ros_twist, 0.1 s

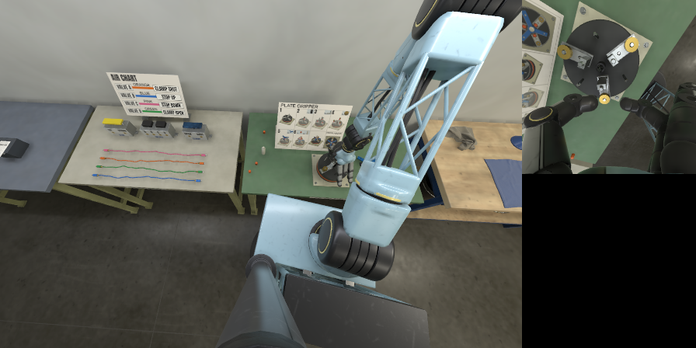R 511 -78 164, 1 -2 -100, -86 -52 0, 34, tips 0 -29 158, 30 119 162, 0 28 160, -30 117 163. Camera -4 218 1071, 37 9 -92, 23 -97 0

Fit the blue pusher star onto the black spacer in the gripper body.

twist: {linear: {x: 0.013, y: -0.044, z: 0.001}, angular: {x: -0.02, y: -0.02, z: 0.12}}
gripper: {position: 0.034}
thumb: {thumb_x: 0.000, thumb_y: 0.000, thumb_z: 0.000}
index: {index_x: 0.000, index_y: 0.000, index_z: 0.000}
middle: {middle_x: 0.000, middle_y: 0.000, middle_z: 0.000}
ring: {ring_x: 0.000, ring_y: 0.000, ring_z: 0.000}
